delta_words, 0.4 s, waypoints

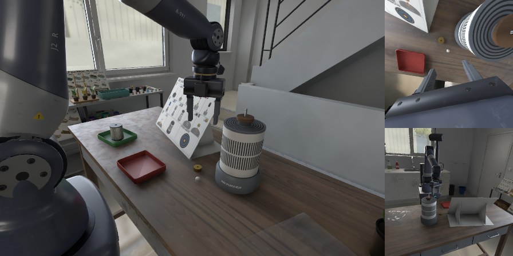R 37 206 546, 0 100 0, 95 0 -31, 68. Base. Camera 438, 1 40 92, 100 -3 0

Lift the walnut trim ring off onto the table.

R right 78 up 47 near 4 cw 27 B500500500
